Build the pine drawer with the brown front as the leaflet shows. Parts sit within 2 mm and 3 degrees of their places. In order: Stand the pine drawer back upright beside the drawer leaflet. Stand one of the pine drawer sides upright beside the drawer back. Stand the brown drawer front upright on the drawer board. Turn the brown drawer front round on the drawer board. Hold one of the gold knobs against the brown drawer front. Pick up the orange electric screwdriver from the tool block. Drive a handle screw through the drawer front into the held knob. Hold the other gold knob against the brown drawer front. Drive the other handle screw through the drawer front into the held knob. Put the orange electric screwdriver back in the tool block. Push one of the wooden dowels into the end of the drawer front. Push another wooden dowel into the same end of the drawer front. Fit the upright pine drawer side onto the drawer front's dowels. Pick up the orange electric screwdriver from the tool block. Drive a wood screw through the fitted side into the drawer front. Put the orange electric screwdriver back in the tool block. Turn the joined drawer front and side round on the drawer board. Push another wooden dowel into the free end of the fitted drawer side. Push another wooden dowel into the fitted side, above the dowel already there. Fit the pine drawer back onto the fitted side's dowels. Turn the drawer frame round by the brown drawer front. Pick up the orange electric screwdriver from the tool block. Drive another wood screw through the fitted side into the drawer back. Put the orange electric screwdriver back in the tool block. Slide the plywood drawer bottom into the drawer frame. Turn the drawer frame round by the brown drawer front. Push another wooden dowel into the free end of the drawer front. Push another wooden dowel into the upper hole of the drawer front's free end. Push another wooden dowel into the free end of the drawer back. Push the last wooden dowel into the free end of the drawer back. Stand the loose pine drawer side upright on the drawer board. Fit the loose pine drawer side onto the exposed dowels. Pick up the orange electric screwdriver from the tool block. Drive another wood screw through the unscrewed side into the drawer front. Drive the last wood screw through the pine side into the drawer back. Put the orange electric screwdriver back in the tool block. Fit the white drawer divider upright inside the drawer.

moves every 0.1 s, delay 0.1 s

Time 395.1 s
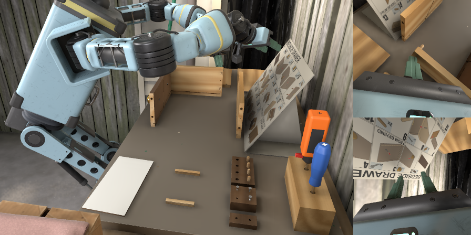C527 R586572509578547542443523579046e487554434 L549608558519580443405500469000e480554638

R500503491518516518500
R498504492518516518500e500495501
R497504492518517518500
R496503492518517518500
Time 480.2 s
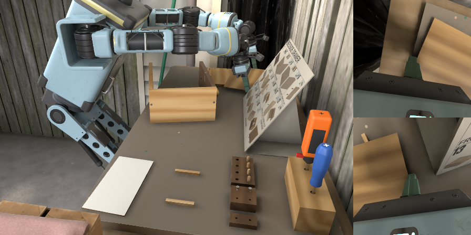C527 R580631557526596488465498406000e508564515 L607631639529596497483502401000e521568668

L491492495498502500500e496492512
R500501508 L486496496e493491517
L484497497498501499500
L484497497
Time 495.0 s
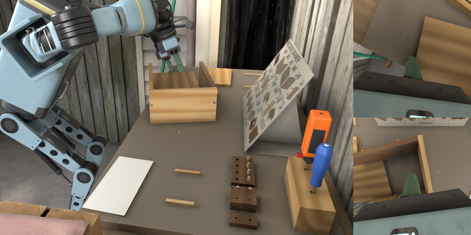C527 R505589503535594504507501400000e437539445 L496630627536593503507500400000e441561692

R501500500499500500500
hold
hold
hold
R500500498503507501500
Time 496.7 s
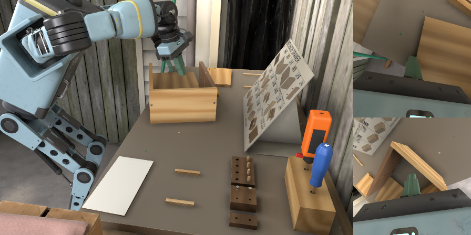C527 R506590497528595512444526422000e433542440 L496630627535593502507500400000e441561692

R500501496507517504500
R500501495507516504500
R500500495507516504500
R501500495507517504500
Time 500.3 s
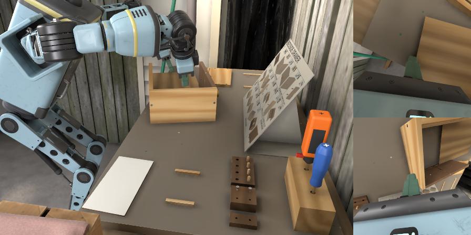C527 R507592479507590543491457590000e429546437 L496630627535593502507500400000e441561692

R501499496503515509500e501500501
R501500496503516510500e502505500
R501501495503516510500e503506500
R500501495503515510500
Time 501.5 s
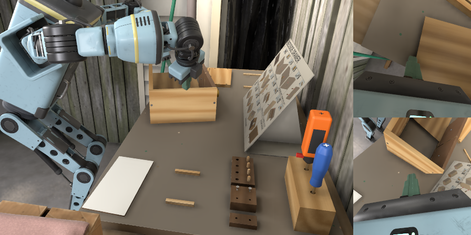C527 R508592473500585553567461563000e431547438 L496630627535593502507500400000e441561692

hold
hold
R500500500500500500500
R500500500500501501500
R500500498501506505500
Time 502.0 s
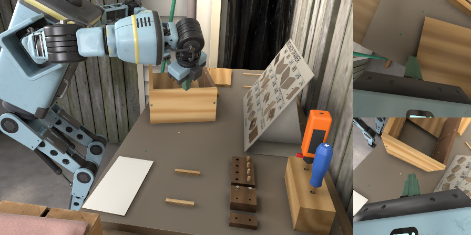C527 R508592472499584553574464557000e432547438 L496630627535593502507500400000e441561692

R500501496502512509500
R500501495502514511500
R500501495501514511500
R501500496501515511500
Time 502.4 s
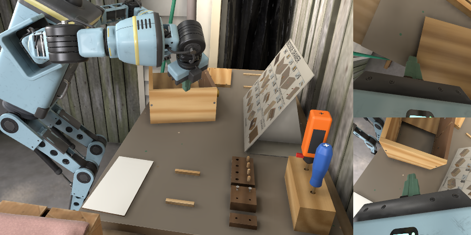C527 R508592471498583556585472545000e432548438 L496630627535593502507500400000e441561692

R501501497502515512500
R500503498502514512500
R500507501502514511500
R499516507502514511500
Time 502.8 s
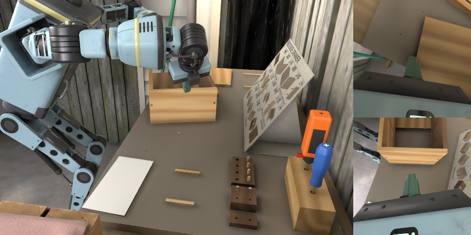C527 R508593469495581558596487525000e434548439 L496630627535593503507500400000e441561692

R498525515502513510500
R498533523501508506500e499516496
R498538528 L500500498
R498536528 L501500488
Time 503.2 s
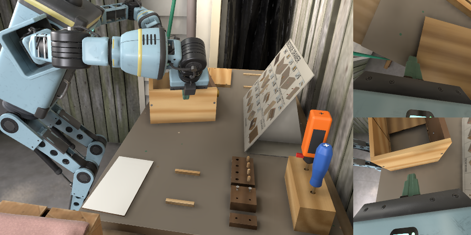C527 R507602475495579561600500508000e434552438 L496630627535593502507500400000e441561692

R498531525500500500500 L502501476
R498522518 L502501468
R499515513 L502501466
R498513512 L502501466
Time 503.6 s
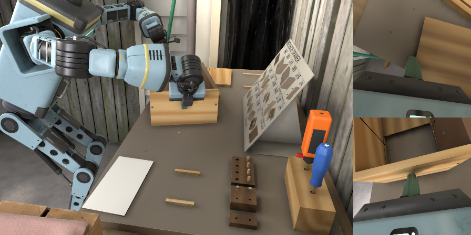C527 R507615485495579561600501507000e435557439 L496630619536593503507501400000e446561686

R499511515 L502500466
R499509510 L503500468
L503501468
L503501469
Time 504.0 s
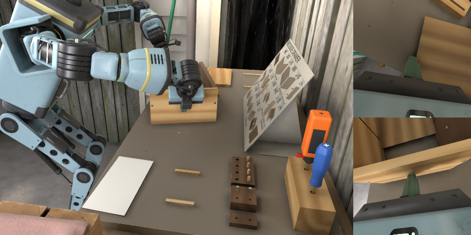C527 R506620489495579561600501507000e436559439 L497630606535593503507501400000e454562675

L502500469e515498471
Re500498500 L502500469
L502500469
L502500470
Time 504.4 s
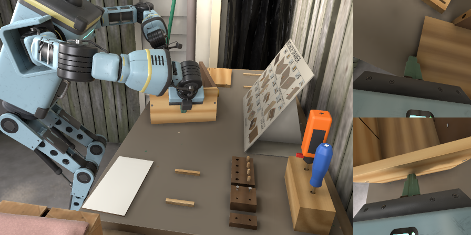C527 R506620489495579561600501507000e436559439 L498630592535593503507500400000e461562663

L502500471
L502500479
L501500488
L500500492
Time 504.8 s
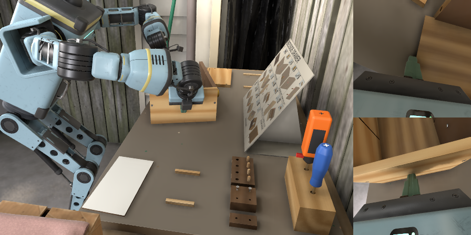C527 R506620489495579561600501507000e437559440 L499630581535593503507500400000e464563653

L500500492
L501500492
L501500493
L500500496
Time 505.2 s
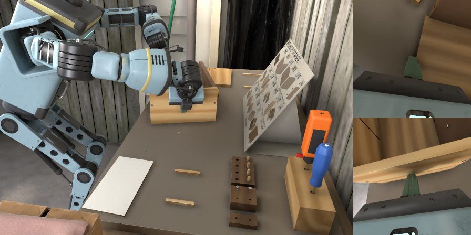C527 R506620489495579561600501507000e437559440 L499630577535593503507500400000e465563650

L500500498
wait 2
L500500497
L500500495
L501500494
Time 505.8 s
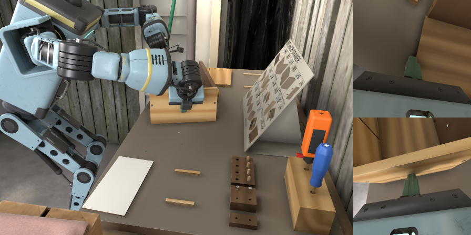C527 R506620489495579561600501507000e437559440 L499630577535593503507501400000e465563649

L501500493
hold
hold
L500500494
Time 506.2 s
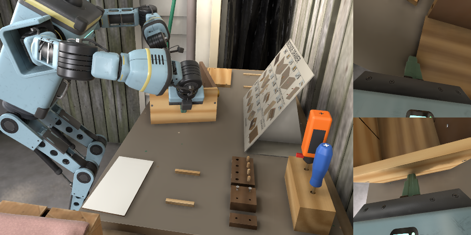C527 R506620489495579561600501507000e436559439 L500630576535593504508502400000e466563648

hold
R500499501501500500520 L500499496498501500540
R500497495 L499496506498501500540
R501494487 L498489517498501500540
R502485482 L497475523499500500531e492483525
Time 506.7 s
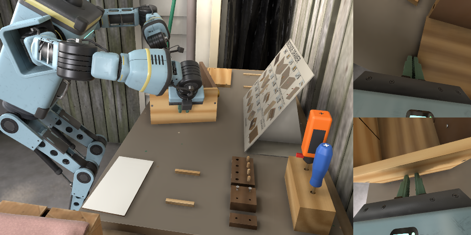C527 R506620488495579561600501507020e436559439 L499630577535594504507501400011e465563649

R502476480 L495464522500500500500e491475523
R502470479 L490456513
R501469477 L484453505500499500500
R503466475499499500500 L483449501499496500500
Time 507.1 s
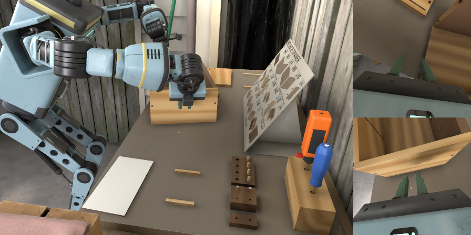C527 R507611480495579561600501507020e434556438 L497616585535594503507500400042e462554658

R504467477499498499500e503487504 L483451501497492501500
R507469485497493495500e504485507 L487456501494484501500
R510471495494488490500e509483510 L492463502492476501500
R512479505492485488500e509486511 L497472504491472502500
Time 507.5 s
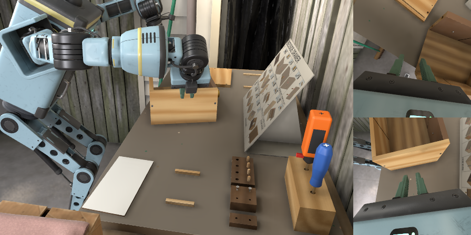C527 R509597471495580559599497512020e435551439 L490595586535594502520495402042e459544660

R513487513491484487500 L500479504490471502500
R513493518491483486500 L501483504490471502500
R512495520491483487500 L501485504491472501500e497492501
R512496521492483487500 L502486505491472501500e496491502
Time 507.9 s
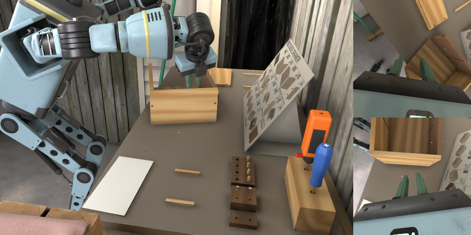C527 R514590475498588548591482536020e439546444 L489585587531595503558483421042e458540661

R513495521492483487500 L502488506491471501500e496493503
R513496521491483488500 L502491507491471501500e497497504
R512495521490482489500 L502492507491471501500e497496503
R512495521490482490500 L502495508492471502500e497497504
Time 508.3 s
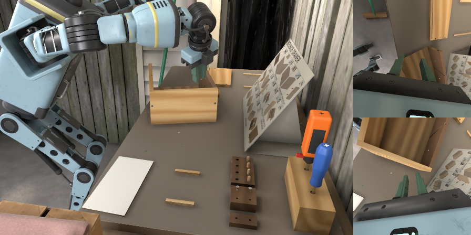C527 R520588484504593537575473561020e442543449 L490580590528596503586476455042e456537662

R513495521490482490500 L502497509492471502500e497499506
R513495521490482491500 L503499510492471501500e497501507
R512495521489482491500 L503500510492471501500e497500506
R512495521489481492500 L503500510493471502500e497500506
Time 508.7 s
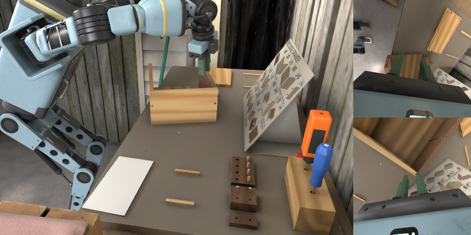C527 R525586493510597524551474582020e447539456 L491578594525597503597475498042e455537665

R512494520489481493500 L503498510493471502500e497500506
R512495520488482493500 L503499510493470501500e496498506
R513495520488482493500 L503498510493470501500
R513494521488481493500 L503498510494470501500
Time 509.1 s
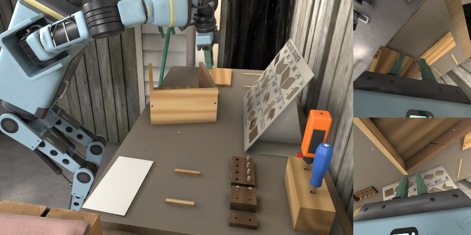C527 R530584502516598511523485596020e452536465 L493578598522598502588479542042e453536667

R512495520489483493500 L503497510494470502500
R508497512494490495500 L503497510494471502500
R503499504498496498500 L503496510494471501500
L502496509495470501500e496496504
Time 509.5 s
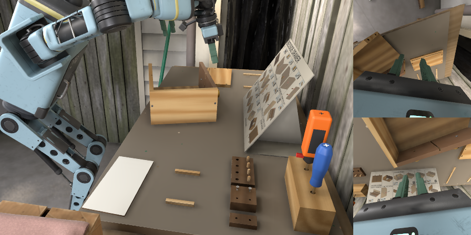C527 R535582510524597501500499600020e455534472 L494577602518598502561487578042e452536670

L502496509495470502500e495494504
L503495510495470502500
L503495511495470502500
L503495510496470502500
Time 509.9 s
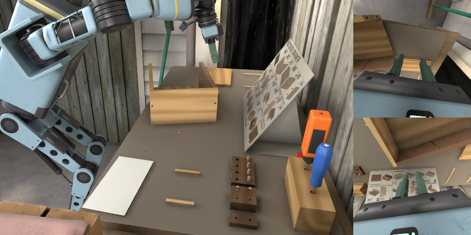C527 R535582510524597501499499600020e455534472 L495575606515599502522495598042e450534671

L503494510496471501500
L503493509496471501500e495494503
L503493510496470502500e495493502
L503493510497470502500
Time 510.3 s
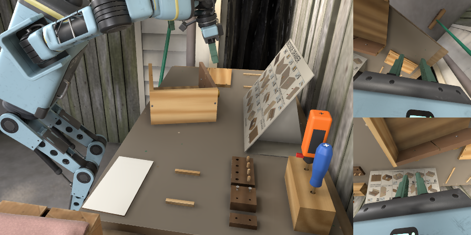C527 R535582510524597501499499600020e455534472 L496572611512599502478501597042e448533673

L503493510497470502500
L502493509497470502500
L502493508497470502500
L502493507498470501500e497493499
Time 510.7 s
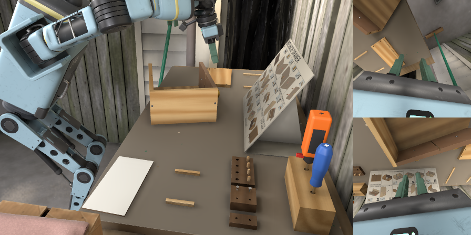C527 R535582510524597501499499600020e455534472 L497569615508600502437504578042e447531673

L501492506498470501500e496491499
L501492505498470502500e497492498
L501493505498470502500
R500500500 L501493504499470502500
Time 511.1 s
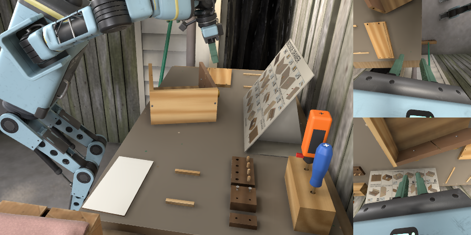C527 R535582510524597501499499600020e455534472 L498566618505600501409504542042e446528673

L501494504499470502500
L501500503499470502500
L501510503499471502500e498499502
L501528503499477502500e500507506
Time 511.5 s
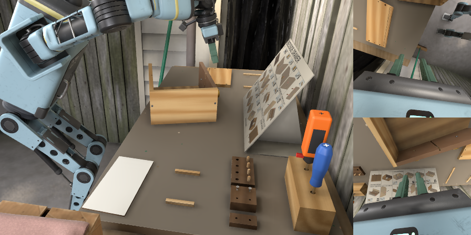C527 R535582510524597501499499600020e455534472 L498564619502600501400502499042e445527672

L500544502499484501500e502515510
L500554501500492500500e504521511
L500550500500497500500e504519508
L500531500
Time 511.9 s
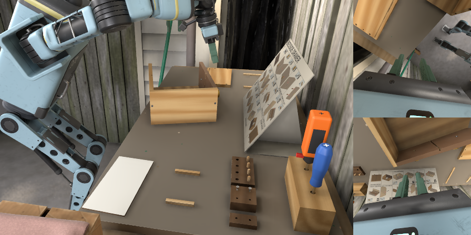C527 R535582510524597501499499600020e455534472 L499581620500600500404500473042e446532676

L500510500
hold
hold
hold
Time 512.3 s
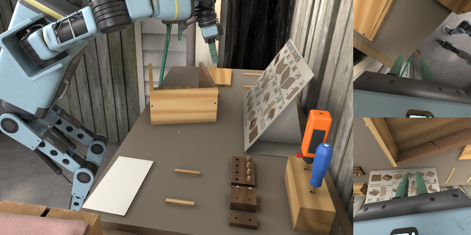C527 R535582510524597501499499600020e455534472 L498588620500600500404500473042e447535677

B502498499
B504493497
B506488495
B508483492
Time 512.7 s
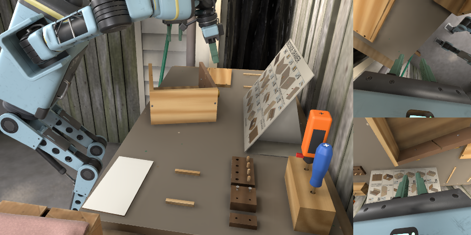C527 R536582507524597501500499600020e456534471 L500588618500600500404500473042e448535675

B510479490
B512475488
B514472487
B516468486
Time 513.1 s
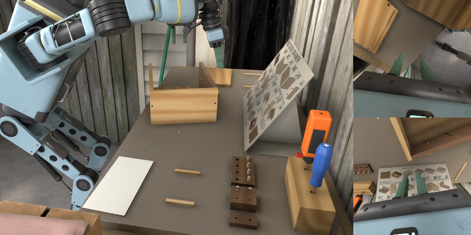C527 R538582492524597500503499600020e457534460 L506588604500600500403500476042e455535664

B517466485
B517464484
B517463483
B518462483
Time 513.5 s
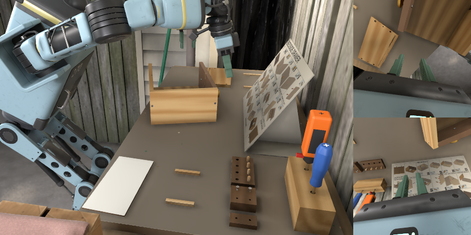C527 R542582469524597499507499600020e459534441 L515588582499600500402500481042e466535646

B518462483
B518463483
B517465483
B516467484
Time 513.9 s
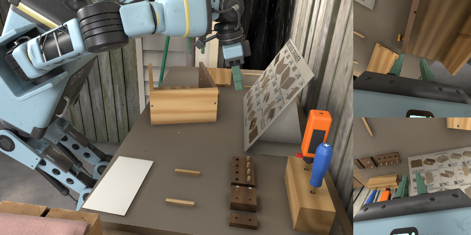C527 R545582444524597498513499599020e460534420 L523588558499600500401500486042e478535624

B515469486
B514472488
B512476489
B510480491
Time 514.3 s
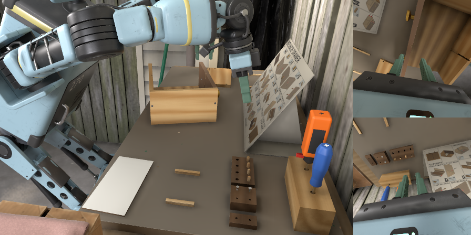C527 R546582424524597497517499599020e460534403 L529588539500600500400500490042e487535606

B508484493
B505489495
B503494497
hold
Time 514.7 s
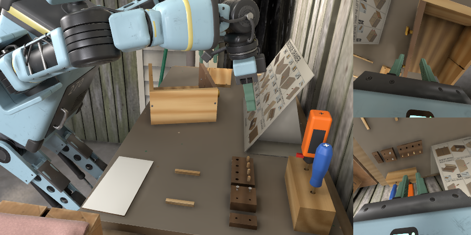C527 R546582414524597497519499598020e460534393 L531588529499600500400500492042e491535596

hold
hold
hold
hold
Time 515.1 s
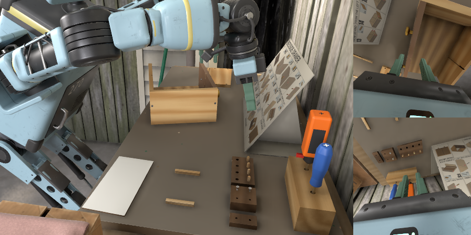C527 R546582414524597497519499598020e460534393 L531588530500600500400500492042e492535595

R503522507 L499515502
R506543514 L497527503
R508554517499500500500e510520504 L498522503500500500500
R508552517e512520507 L500507501
